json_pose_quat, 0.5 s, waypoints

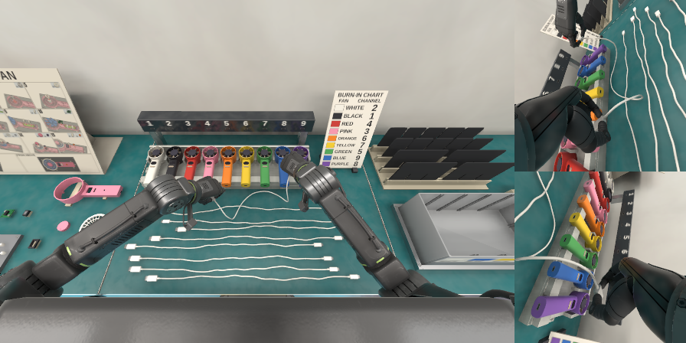R 508 -124 152, 55 -40 -73, 58 82 -1, 5, tips 15 26 91, 15 50 92, 5 37 52, -8 36 47, -18 35 43. L 417 139 108, 17 13 -98, -59 80 0, 2, tips 15 -29 90, 15 -48 92, 5 -38 53, -8 -36 47, -18 -35 43. Base. Head 0 56. Camera 124 1 695, 56 0 -83, 0 -100 0
{"right": {"position": [0.508, -0.124, 0.152], "rotation": [0.348, 0.281, 0.887, -0.114], "gripper": 0.005, "thumb": [0.015, 0.026, 0.091], "index": [0.015, 0.050, 0.092], "middle": [0.005, 0.037, 0.052], "ring": [-0.008, 0.036, 0.047], "little": [-0.018, 0.035, 0.043]}, "left": {"position": [0.417, 0.139, 0.108], "rotation": [0.100, -0.311, 0.944, 0.035], "gripper": 0.002, "thumb": [0.015, -0.029, 0.090], "index": [0.015, -0.048, 0.092], "middle": [0.005, -0.038, 0.053], "ring": [-0.008, -0.036, 0.047], "little": [-0.018, -0.035, 0.043]}, "base": [0.000, 0.000, 0.000], "head": [0.000, 0.976]}

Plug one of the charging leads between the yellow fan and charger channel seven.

{"right": {"position": [0.590, -0.055, 0.179], "rotation": [0.363, 0.105, 0.925, -0.041], "gripper": 0.000, "thumb": [0.017, 0.042, 0.081], "index": [0.018, 0.036, 0.083], "middle": [0.005, 0.038, 0.052], "little": [-0.018, 0.034, 0.043]}, "left": {"position": [0.434, 0.072, 0.123], "rotation": [0.103, -0.119, 0.987, 0.013], "gripper": 0.000, "thumb": [0.017, -0.045, 0.081], "index": [0.018, -0.034, 0.082], "ring": [-0.008, -0.035, 0.047]}}
